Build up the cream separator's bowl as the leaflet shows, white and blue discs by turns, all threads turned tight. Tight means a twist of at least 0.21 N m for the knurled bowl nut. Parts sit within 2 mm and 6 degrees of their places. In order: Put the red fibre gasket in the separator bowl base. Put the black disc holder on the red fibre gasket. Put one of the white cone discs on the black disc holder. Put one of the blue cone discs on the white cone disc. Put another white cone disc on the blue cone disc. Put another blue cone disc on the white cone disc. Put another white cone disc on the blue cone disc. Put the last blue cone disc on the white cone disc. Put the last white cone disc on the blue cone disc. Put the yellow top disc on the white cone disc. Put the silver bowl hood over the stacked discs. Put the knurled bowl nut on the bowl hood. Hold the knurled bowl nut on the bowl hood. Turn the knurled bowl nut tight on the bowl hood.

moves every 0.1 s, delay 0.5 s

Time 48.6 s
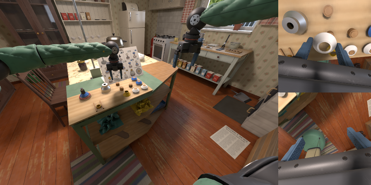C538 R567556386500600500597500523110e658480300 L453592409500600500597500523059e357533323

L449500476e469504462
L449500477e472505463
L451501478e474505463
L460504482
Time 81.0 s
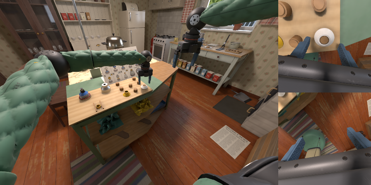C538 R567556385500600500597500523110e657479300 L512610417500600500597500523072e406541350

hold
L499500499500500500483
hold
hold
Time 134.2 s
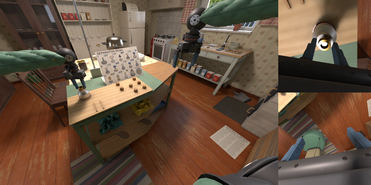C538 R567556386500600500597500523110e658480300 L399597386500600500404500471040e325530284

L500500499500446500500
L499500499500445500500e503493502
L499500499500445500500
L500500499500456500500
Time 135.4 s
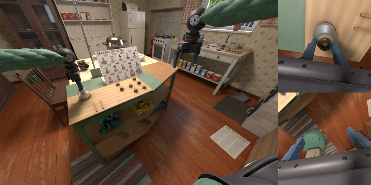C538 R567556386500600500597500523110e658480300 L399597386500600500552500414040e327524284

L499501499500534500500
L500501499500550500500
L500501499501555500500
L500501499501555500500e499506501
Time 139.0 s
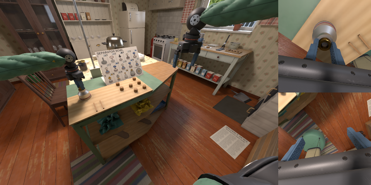C538 R567556386500600500597500523110e658479300 L399597386500600500589500455030e324540285

L501500499501477500500e502495502
L500500499500457500500
L500500499500447500500
L500500499500444500500e501496501
L500500499500445500500
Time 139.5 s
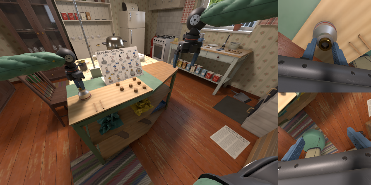C538 R567556386500600500597500523110e658479300 L399597386500600500590500456040e324540284

L500500499500445499500
L500501499500446499500e502496502
L500501499500445500500
L500500499500445500500
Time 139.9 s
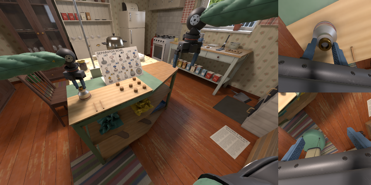C538 R567556386500600500597500523110e658479300 L399597386500600500599500516040e324538284

L500500499500444500500e502495502
L500500499500444500500
L500500499500445500500
L500501499500445500500e502495502
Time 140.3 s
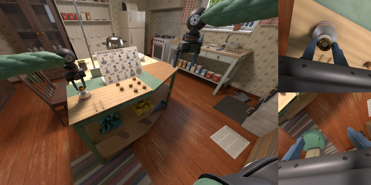C538 R567556386500600500597500523110e658479300 L399597386500600500556500583040e324536284

L500500499500446500500
L500499499500446500500e502495502
L500501499500444500500
L500501499500445500500e503494503
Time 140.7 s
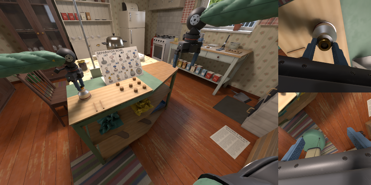C538 R567556386500600500597500523110e658479300 L399597386500600500477500597040e324535284

L500501499500445500500
L500499499501444500500
L500500499500445500500e502494501
L499500499500445500500
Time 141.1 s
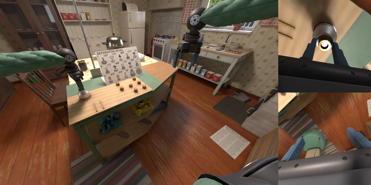C538 R567556386500600500597500523110e658479300 L399597386500600500414500550040e325532284

L500500500500445500500e503492502
L500501499500445500500
L500500499500445500500
L500501499500445500500e503495503
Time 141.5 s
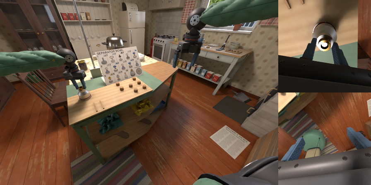C538 R567556386500600500597500523110e658480300 L399597386500600500404500472040e325530284

L500500499500444500500
L500500499500445500500e503492502
L500500499500449500500
L499500499500467500500
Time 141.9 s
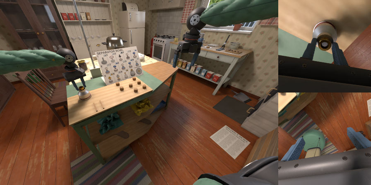C538 R567556386500600500597500523110e658479300 L399597386500600500455500411040e326527284

hold
hold
L500501499500500500481
hold
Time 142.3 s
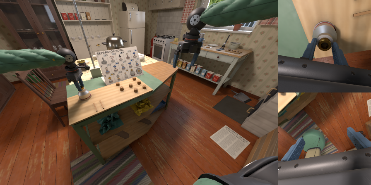C538 R567556386500600500597500523110e658479300 L399597386500600500534500406040e327524284

hold
L500500499
hold
hold
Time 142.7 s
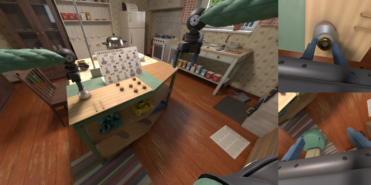C538 R567556386500600500597500523110e658480300 L399597386500600500552500414040e327524284

L500500499500523500500e501501502
L500500499500545500500
L500500499500553500500
L500500499500554500500e499507502
L500500499500555500500
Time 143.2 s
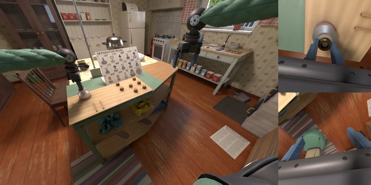C538 R567556386500600500597500523110e658480300 L399597386500600500552500414031e327524284

L500500499500554500500e500507503
L500500499500555500500
L500500499500555500500e500505502
L500500499500554500500
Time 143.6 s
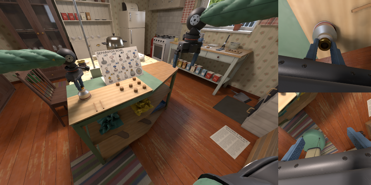C538 R567556386500600500597500523110e658479300 L399597386500600500481500402030e326527284

L500500499500554500500
L500500499500554500500e500504502
L499500499500555500500
L499500499500555500500
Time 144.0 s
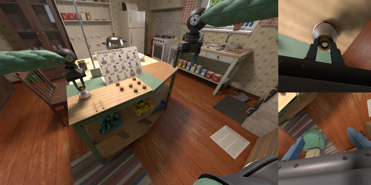C538 R567556386500600500597500523110e658479300 L399597386500600500416500445030e326529284

L499500499500554500500e500505502
L499500499500554500500
L499500499500554500500
L499500499500555500500e500505502
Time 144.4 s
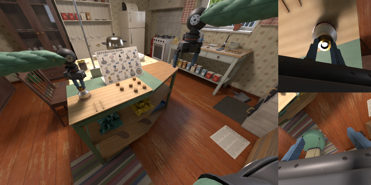C538 R567556386500600500597500523110e658479300 L399597386500600500403500523030e325531284

L499500499500555500500
L499501499500554500500
L499501499500555500500e501505503
L499502499500554500500
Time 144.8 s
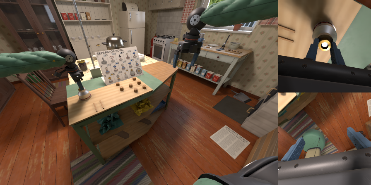C538 R567556386500600500597500523110e658480300 L399597386500600500448500585030e325534284

L499502499500553500500e500503501
L499502499500542500500
L499503499500532500500
L499503499500526500500
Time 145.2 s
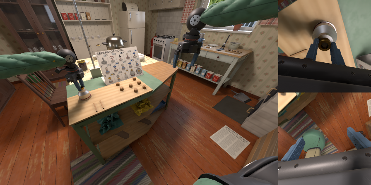C538 R567556386500600500597500523110e658480300 L399598386500600500526500597030e324536285

L499503499500525500500
L499503499500525500500
L499503499500525500500e501501502
L499503499500525500500
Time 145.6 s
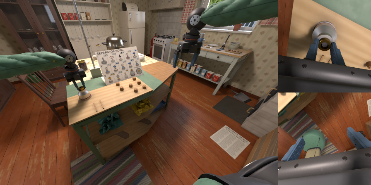C538 R567556386500600500597500523110e658480300 L399597386500600500579500561030e324538285

L499503499500524500500
L500501499500499500500
hold
hold
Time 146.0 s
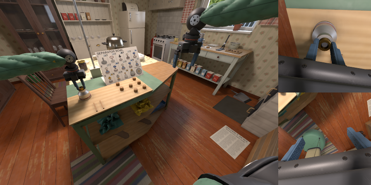C538 R567556386500600500597500523110e658480300 L399597386500600500596500528030e324539285

hold
hold
L500502499500507500500
L500503499500514500500
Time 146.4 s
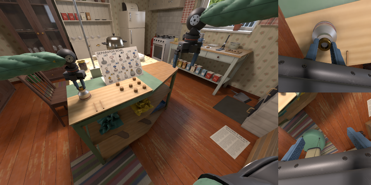C538 R567556386500600500597500523110e658479300 L399597386500600500598500519030e324539285

L500503499500512500500
hold
hold
L500501499500500500500
hold
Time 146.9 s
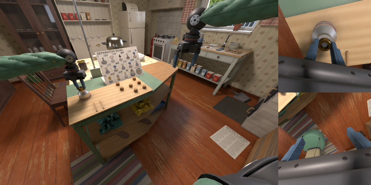C538 R567556386500600500597500523110e658480300 L399597386500600500599500511030e324539285

hold
hold
L500500499
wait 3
L500500499500500500514
hold
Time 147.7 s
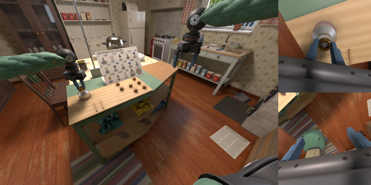C538 R567556386500600500597500523110e658479300 L399597386500600500600500507030e324540285

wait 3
L500492499500501500500
L500479499500501500523
L500464499
L500452499500500500514e503482500
L499453499e504479500
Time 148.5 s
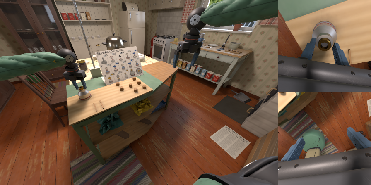C538 R567556386500600500597500523110e658480300 L399597386500600500600500507044e324540285

L500461499
L500476499
hold
L500499499
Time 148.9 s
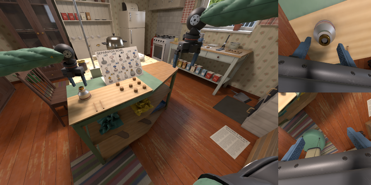C538 R567556386500600500597500523110e658479300 L399586386500600500600500506077e325534284

hold
hold
hold
hold
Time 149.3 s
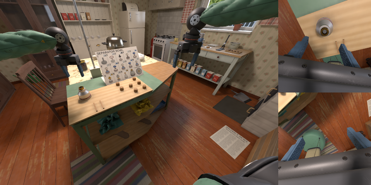C538 R567556386500600500597500523110e658479300 L399572386500600500600500506080e326530284

L499500498
hold
hold
hold
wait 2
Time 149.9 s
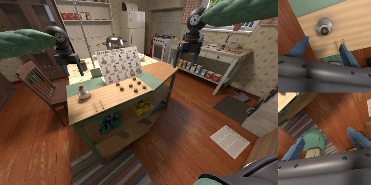C538 R567556386500600500597500523110e658479300 L399572386500600499600500506080e326530284

hold
hold
hold
hold
